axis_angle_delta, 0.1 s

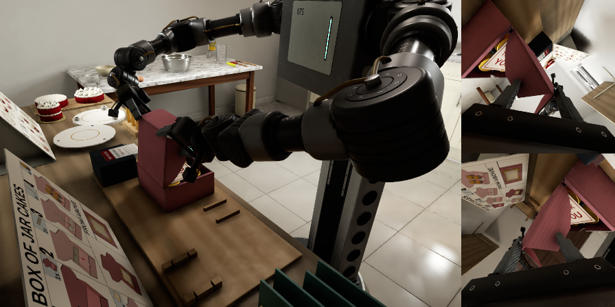R 582 -107 209, -20 90 -39, -48 -44 -76, 71. L 530 51 210, 37 -84 -39, 64 -7 76, 70. Base. Camera 626 727 528, -31 -83 -46, -94 34 1

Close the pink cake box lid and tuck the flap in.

right position: -2.6 -0.5 -1.4; rotation: 0.34 -0.94 0.00 13.0; gripper: 7.0
left position: -2.4 -1.2 -1.3; rotation: 0.29 -0.96 0.00 12.7; gripper: 6.9
base: 0.0 0.0 0.0
